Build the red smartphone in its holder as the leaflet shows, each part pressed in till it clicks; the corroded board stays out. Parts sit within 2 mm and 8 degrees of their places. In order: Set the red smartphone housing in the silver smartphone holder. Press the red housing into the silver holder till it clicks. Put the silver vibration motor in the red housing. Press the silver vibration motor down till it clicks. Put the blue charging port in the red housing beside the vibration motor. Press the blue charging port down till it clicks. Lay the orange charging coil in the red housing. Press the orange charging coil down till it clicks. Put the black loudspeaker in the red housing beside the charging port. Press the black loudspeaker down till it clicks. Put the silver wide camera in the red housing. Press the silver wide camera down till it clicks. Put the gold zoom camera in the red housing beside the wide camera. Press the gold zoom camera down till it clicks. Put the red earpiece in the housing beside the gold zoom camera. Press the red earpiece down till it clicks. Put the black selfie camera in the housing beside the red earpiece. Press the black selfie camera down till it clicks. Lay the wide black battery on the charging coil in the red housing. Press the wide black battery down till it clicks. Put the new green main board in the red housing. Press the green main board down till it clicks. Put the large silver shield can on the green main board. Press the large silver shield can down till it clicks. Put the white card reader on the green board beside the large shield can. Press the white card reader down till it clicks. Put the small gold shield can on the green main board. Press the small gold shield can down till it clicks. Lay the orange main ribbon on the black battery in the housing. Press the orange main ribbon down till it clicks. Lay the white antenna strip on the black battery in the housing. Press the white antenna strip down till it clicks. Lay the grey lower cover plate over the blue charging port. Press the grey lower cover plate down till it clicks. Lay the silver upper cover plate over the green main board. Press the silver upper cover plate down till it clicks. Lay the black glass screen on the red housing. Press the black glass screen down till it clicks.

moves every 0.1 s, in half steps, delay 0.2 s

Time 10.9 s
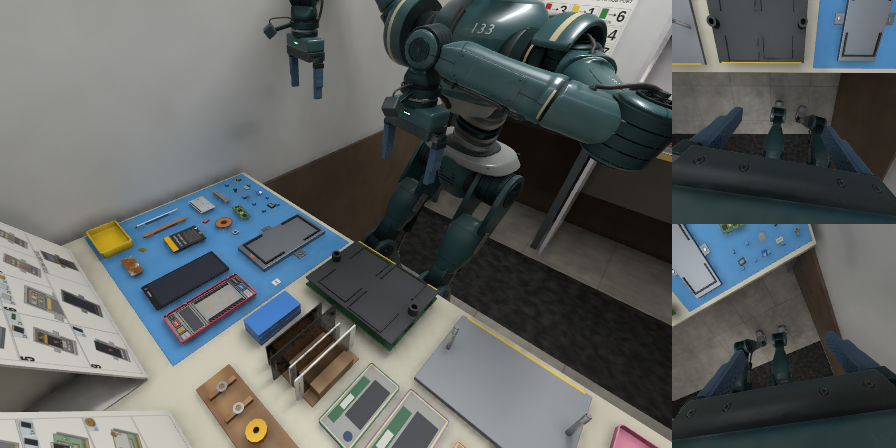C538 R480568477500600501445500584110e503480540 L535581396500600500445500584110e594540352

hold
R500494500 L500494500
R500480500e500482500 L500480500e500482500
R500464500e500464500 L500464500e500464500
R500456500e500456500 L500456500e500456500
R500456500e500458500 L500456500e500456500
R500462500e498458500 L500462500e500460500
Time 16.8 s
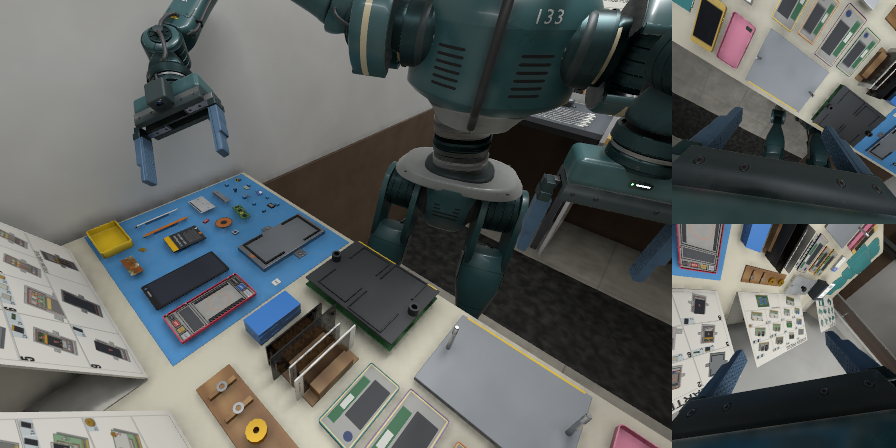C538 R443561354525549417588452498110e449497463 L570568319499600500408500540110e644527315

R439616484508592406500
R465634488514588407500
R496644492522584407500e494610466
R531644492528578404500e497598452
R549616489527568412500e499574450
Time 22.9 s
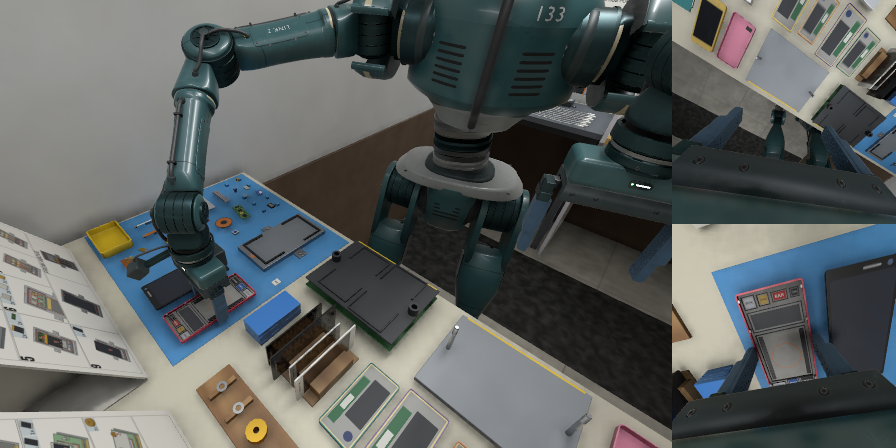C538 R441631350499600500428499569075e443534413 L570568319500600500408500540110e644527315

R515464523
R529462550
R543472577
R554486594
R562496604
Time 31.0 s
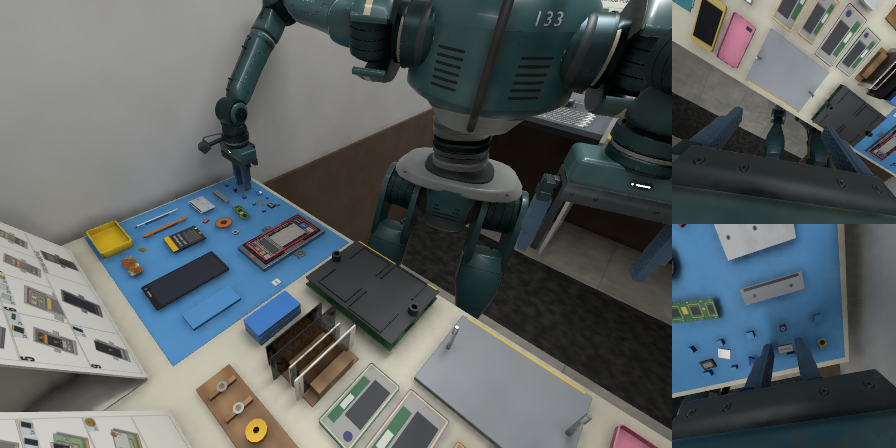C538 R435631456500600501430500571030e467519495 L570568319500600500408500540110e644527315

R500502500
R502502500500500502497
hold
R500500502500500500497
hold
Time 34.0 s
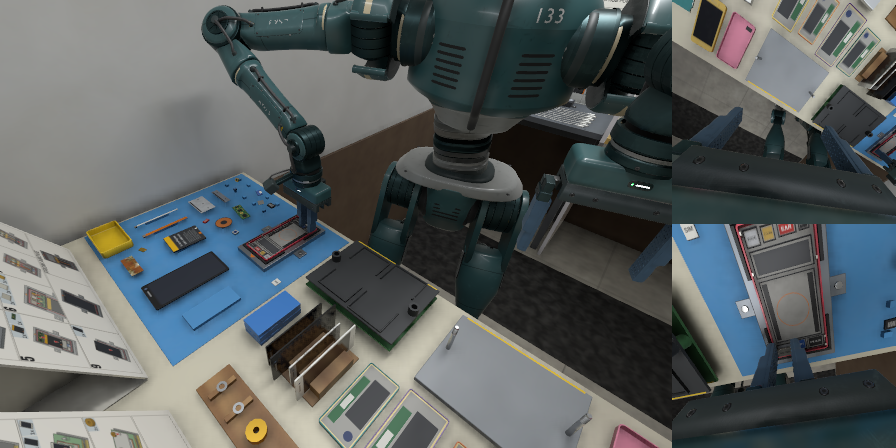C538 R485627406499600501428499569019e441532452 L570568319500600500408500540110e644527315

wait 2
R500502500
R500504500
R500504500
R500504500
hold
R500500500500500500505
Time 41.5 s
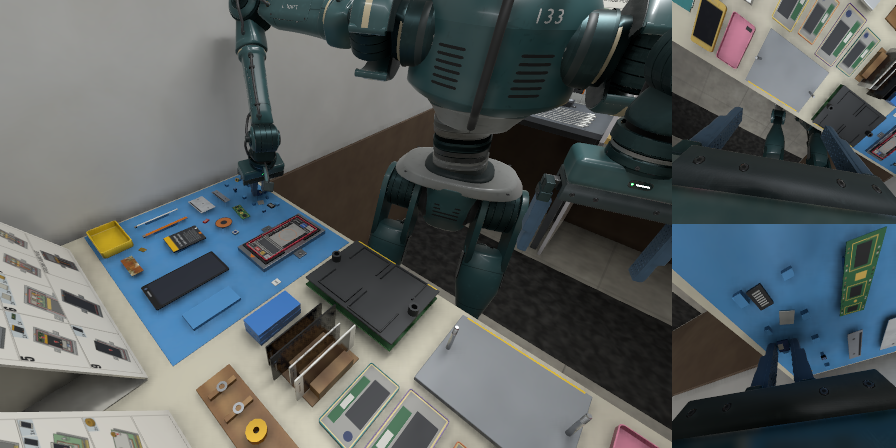C538 R447631451478591535416500446019e451521477 L570568319500600500408500540110e644527315

R500500500500500500497
hold
R500500500500500500497
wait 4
R502488498498500498500
R504476496496498498500
R515464483492494496500
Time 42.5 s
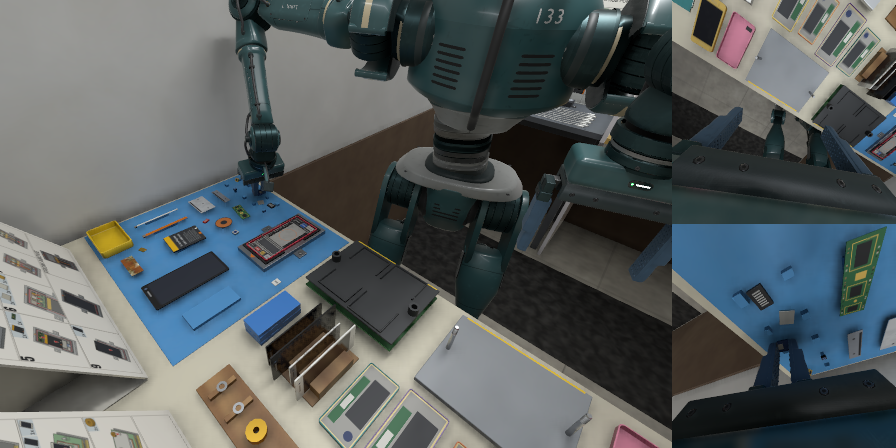C538 R447631451478591535416500446014e451521477 L570568319500600500408500540110e644527315

R530458464487490491500e526484534
R550466441485490489500e511498515
R565480424483488487500e493512490
R573492414483488487500e474520464
R575500414485490487500e465530452
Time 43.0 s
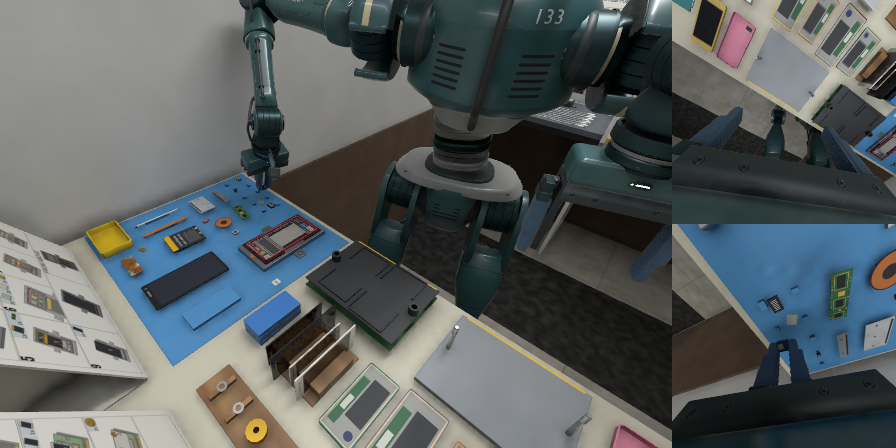C538 R453622443482595525419500442014e455518483 L570568319500600500408500540110e644527315

R578504413485488487500
R573508414485488487500
R563514428485490487500
R549520445487490487500
R530522466489492489500
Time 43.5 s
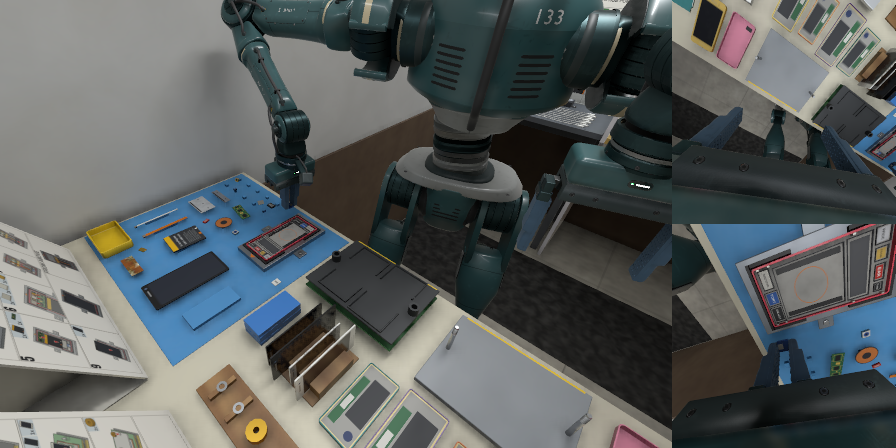C538 R474622420492599509426500433014e446526469 L570568319500600500408500540110e644527315

R513520485493494492500
R504512496
hold
R500500500498500500500
hold
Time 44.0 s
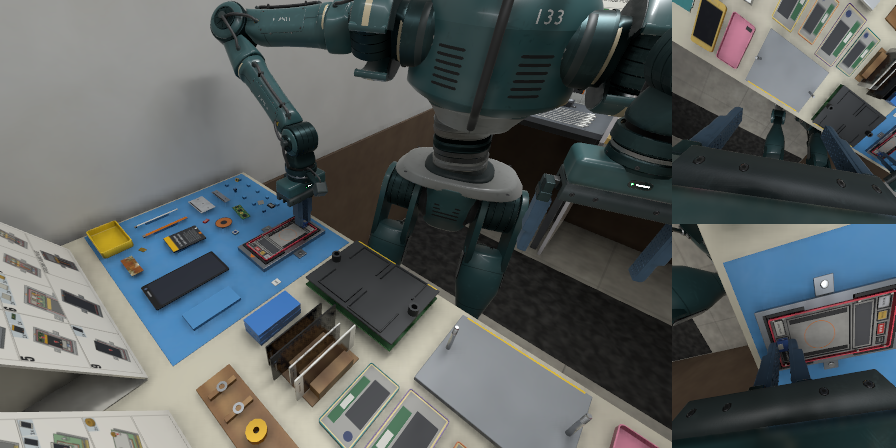C538 R481627411500600501431501428014e443530461 L570568319500600500408500540110e644527315

hold
R498502500
R498504500
hold
R500502502
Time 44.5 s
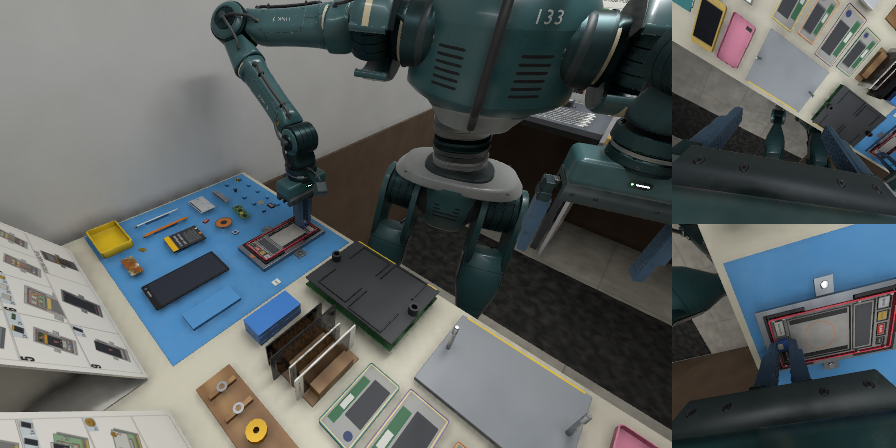C538 R481627411500600500431500428014e443530461 L570568319500600500408500540110e644527315

hold
R500502500500500500505
hold
R500500500
hold
hold
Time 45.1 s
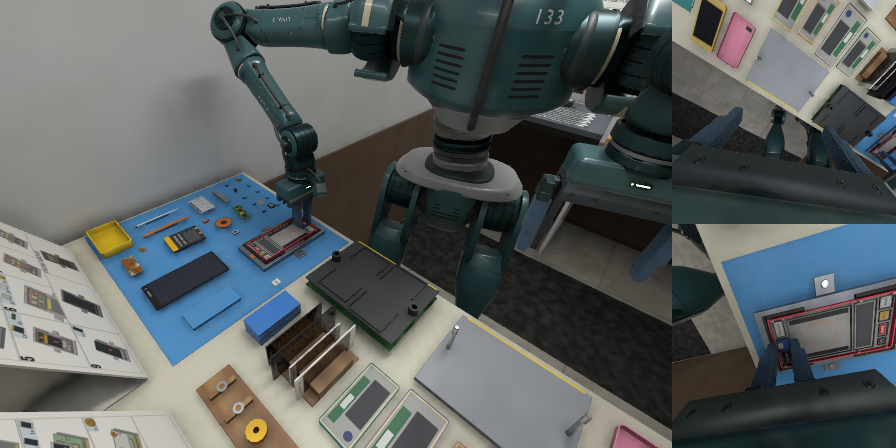C538 R481628411500600500431500428019e443530461 L570568319500600500408500540110e644527315

hold
R500498500
R500496500
R500496498
R500500496
R500500494
hold
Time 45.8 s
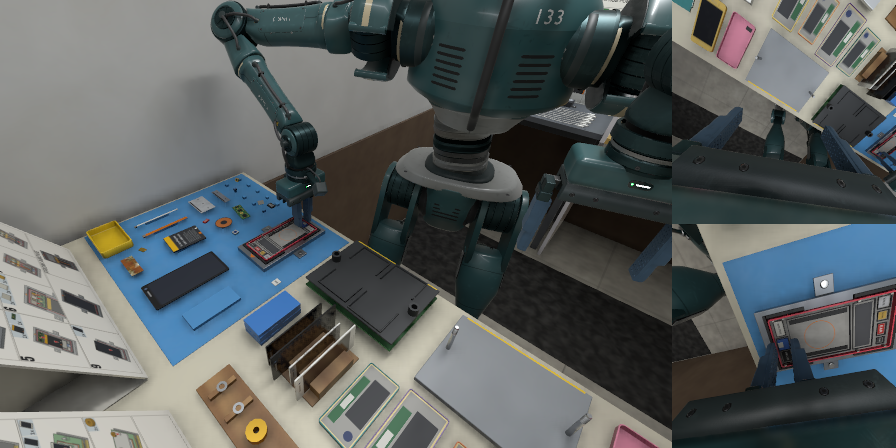C538 R481627411500600500431500428019e443530461 L570568319500600500408500540110e644527315

R500500498
R500500498500500500481
hold
hold
hold
hold
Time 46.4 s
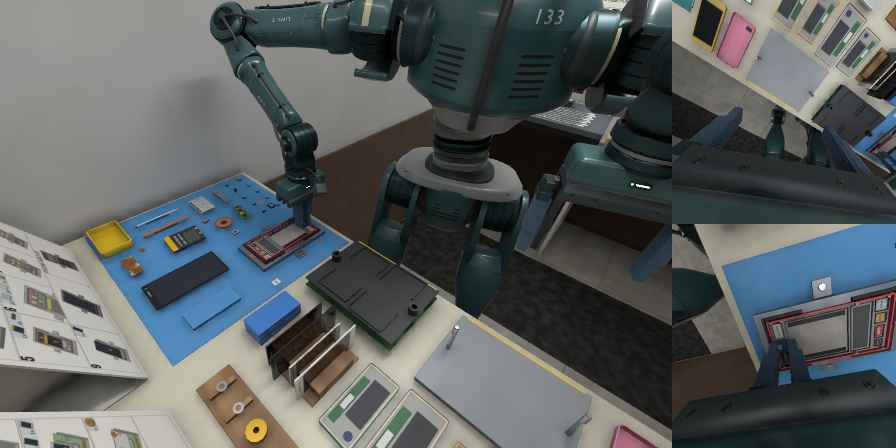C538 R481627410500600500430500428010e443531460 L570568319500600500408500540110e644527315

hold
hold
R500504500
R500506500
R500506500
R500506502
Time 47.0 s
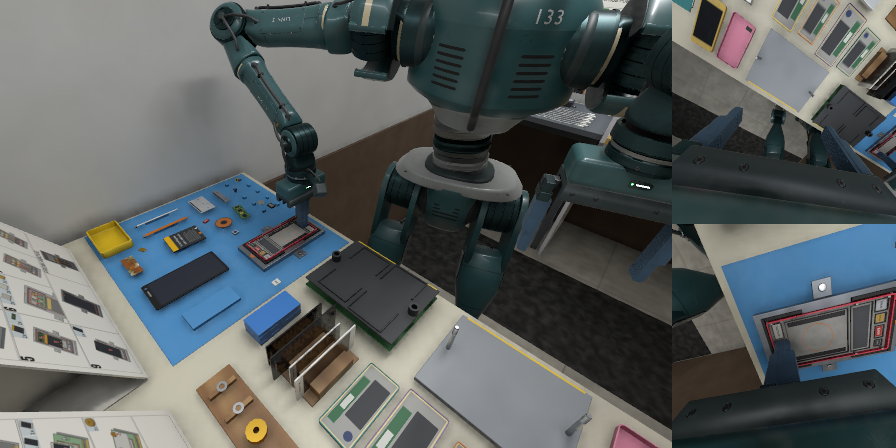C538 R481627410500600500431500428000e443531460 L570568319500600500408500540110e644527315

R500512502
R500520502
R500524502
R500528502
R500530502
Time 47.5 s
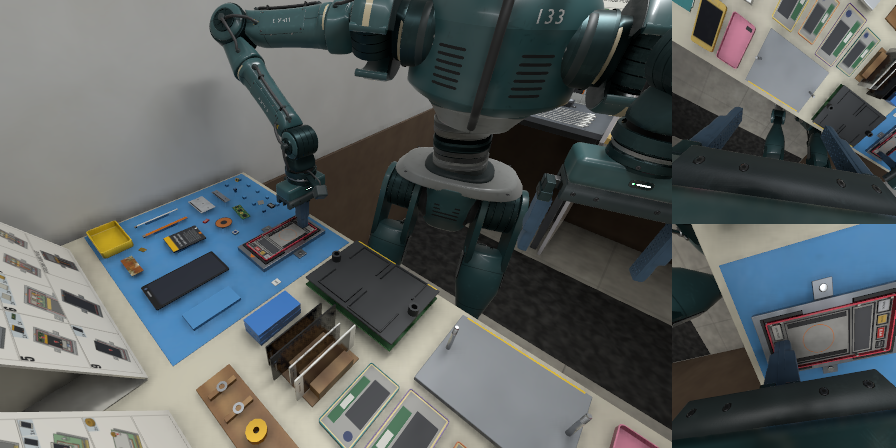C538 R481628410500600500431500428000e443531459 L570568319499600500408500540110e644527315

hold
hold
R500508502
R500488502
R498476502
R494470502500498500540
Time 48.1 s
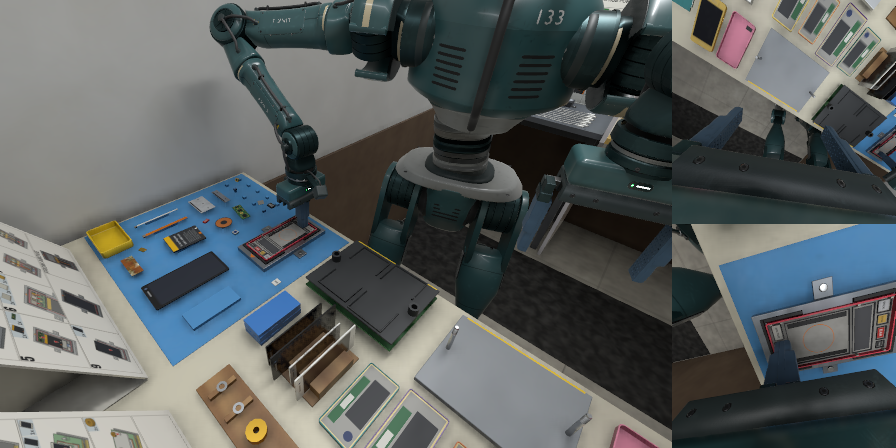C538 R481628410500600500431500428000e443531459 L570568319500600500408500540110e644527315

R468476502500500500540
R442482504500500500540
R417490507500500500540
R403494508500500500533
R395496508e518490533 Le500500502
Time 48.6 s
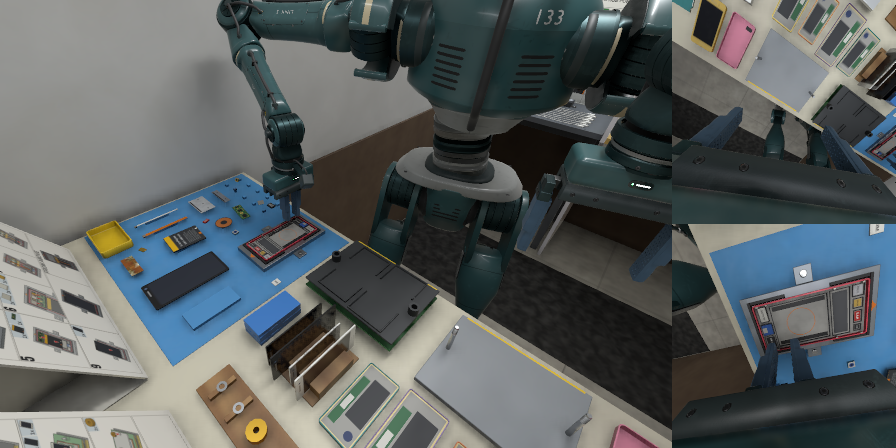C538 R472622411500600501431500428024e446527467 L570568319500600500408500540110e644527315

R393500507
R393504509
R399506510
R413514509
R434522504
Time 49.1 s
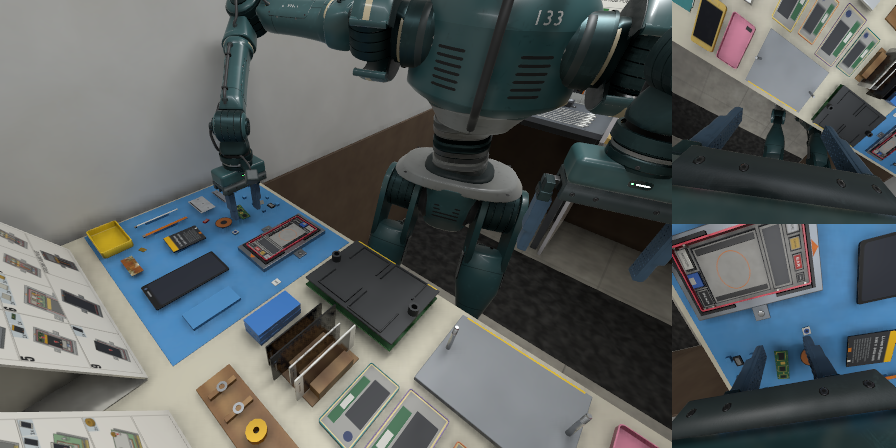C538 R444622414500600501431501428052e449524474 L570568319500600500408500540110e644527315

R460524504
R482520503
R494512502
hold
hold
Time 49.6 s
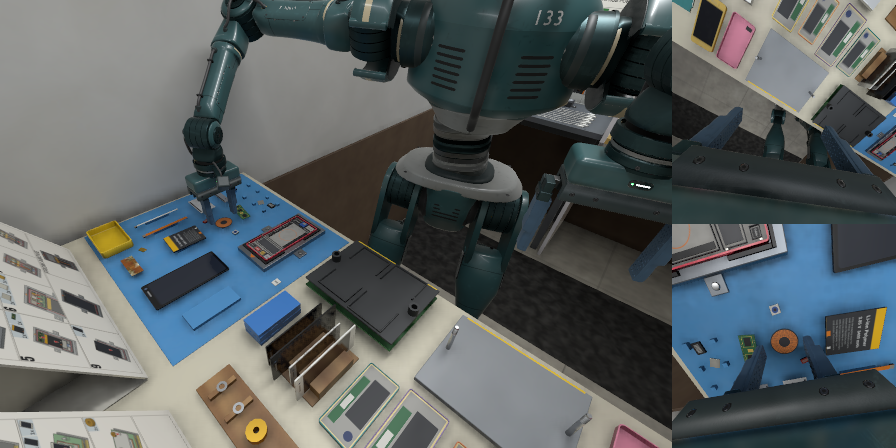C538 R431627415500600501431501428052e447525471 L570568319500600500408500540110e644527315

hold
R502510500
R502520500
R500520500
R500514498
hold
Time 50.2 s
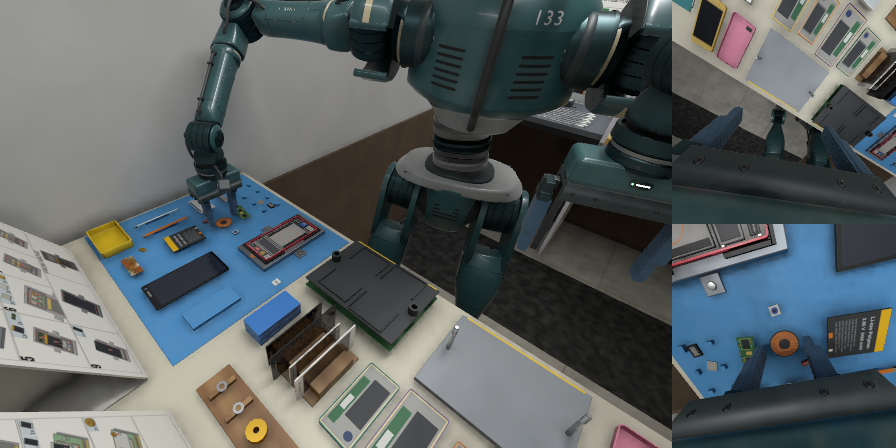C538 R431629415500600501431501428052e447526470 L570568319500600500408500540110e644527315

R500502500
R500502500500500500497
hold
R500500500500500500497
hold
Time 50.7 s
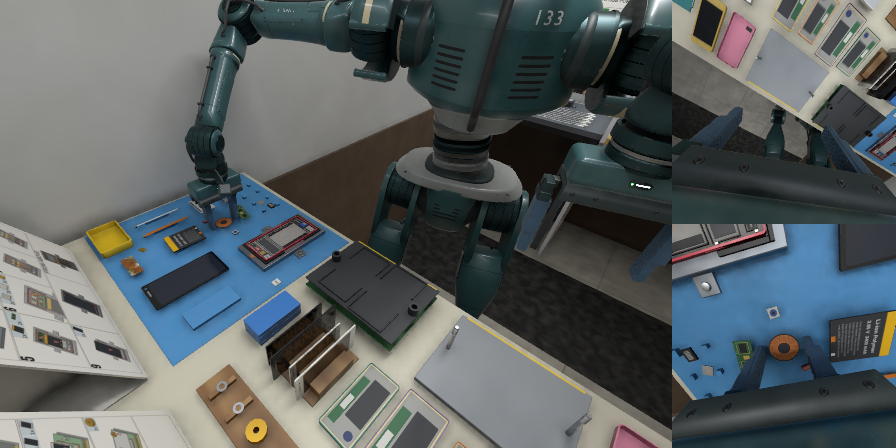C538 R431631414500600501431500428049e446526468 L570568319500600500408500540110e644527315

R500500500500500500497
hold
R500500500500500500497
hold
R500500500500500500497
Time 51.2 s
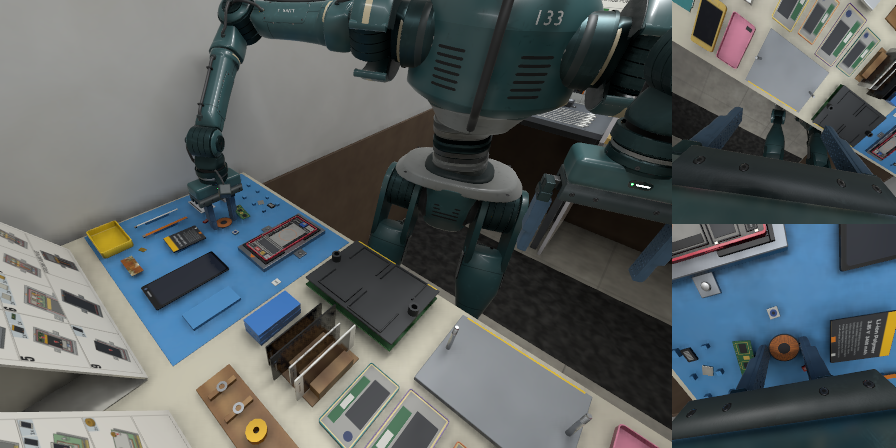C538 R431631414500600501431500428043e446526468 L570568319500600500408500540110e644527315

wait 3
R500486500
R504472498
R526462494
R553460483
R584470473
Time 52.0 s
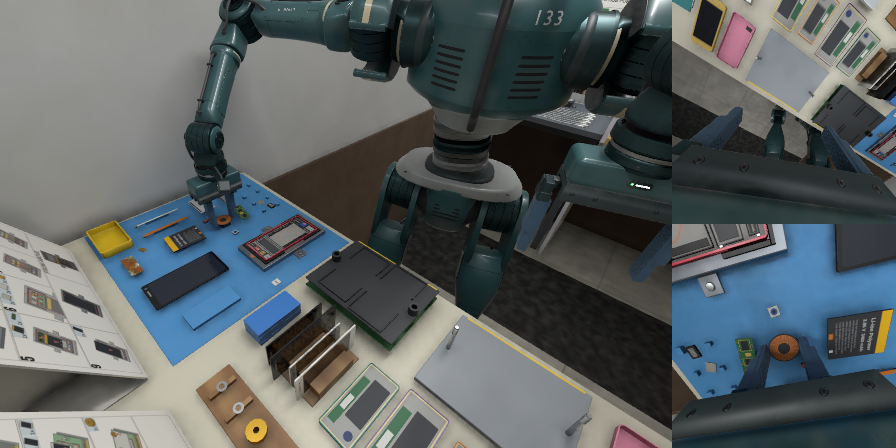C538 R432628414500600501431501428041e447525470 L570568319500600500408500540110e644527315

R606484466
R618496463
R614504465
R600512468
R580520475e477524443
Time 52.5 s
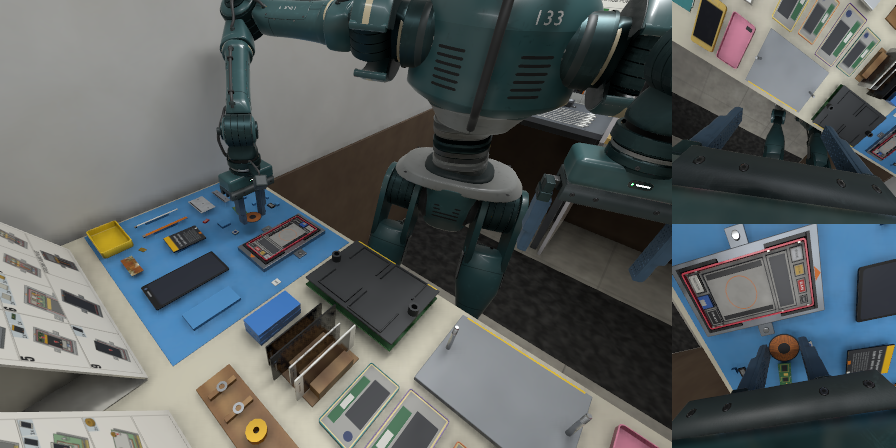C538 R455622407499600501431500428041e446525469 L570568319500600500408500540110e644527315

R549524485e485518453
R520522493e492510471
R506514500
hold
R500500500
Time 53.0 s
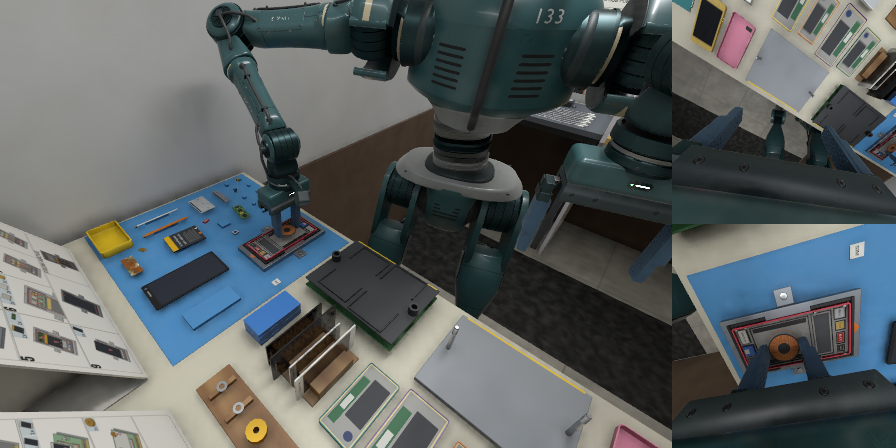C538 R473627402499600501431500428041e442531457 L570568319500600500408500540110e644527315

hold
hold
R500506500
R498510500
R498510500
hold
